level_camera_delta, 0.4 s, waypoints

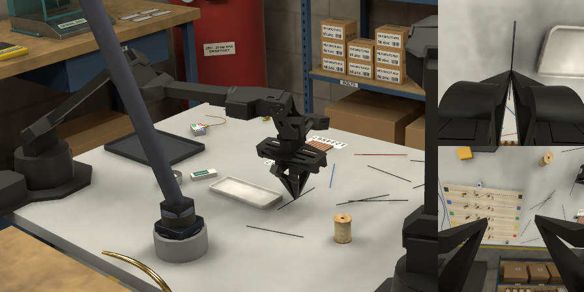R 377 428 1206, -5 100 0, -82 -4 57, 66. L 108 677 1328, 12 99 12, -72 0 70, 1. Camera 1565, -3 39 92, 100 7 0

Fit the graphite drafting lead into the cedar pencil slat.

R500500500 L553488632491500490499
